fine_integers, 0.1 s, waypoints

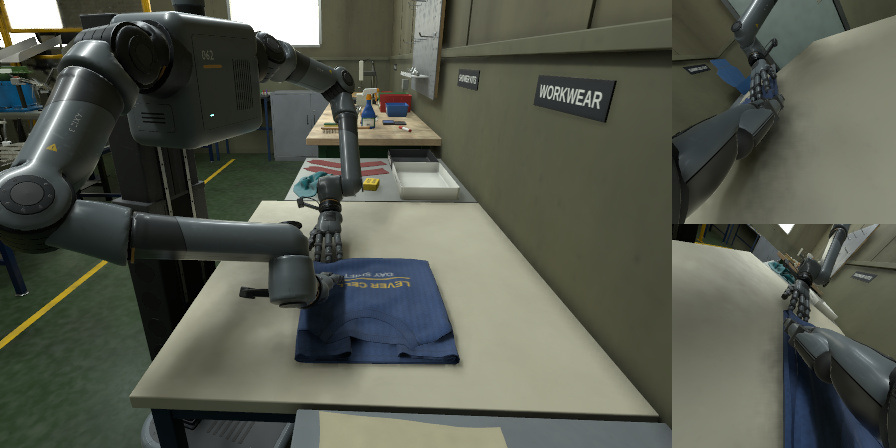R 364 -137 779, -2 22 -98, -9 97 22, 28, tips 58 103 74, 33 141 99, 6 153 101, -22 144 97. L 291 120 767, 10 -26 -96, -34 90 -28, 29, tips 58 -103 74, 33 -143 96, 6 -155 99, -22 -144 97. Base. Camera 639 -752 1268, -31 87 -39, 94 34 -1
36448,-13663,77945,1420,-31140,-3410,2767,5767,10320,7371,3312,14130,9859,560,15346,10113,-2187,14419,9704,29087,12027,76672,-5551,30076,-4282,2934,5753,-10301,7401,3338,-14313,9585,560,-15455,9899,-2189,-14433,9673,0,0,0

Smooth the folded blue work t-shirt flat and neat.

36791,-15077,77621,1417,-31144,-3376,2751,5774,10315,7373,3313,14430,9459,560,15325,10137,-2184,14398,9622,29035,12111,76503,-5534,30141,-4060,2655,5731,-10315,7411,3332,-14245,9665,560,-14953,10496,-2175,-14410,9701,-3,-1,-7
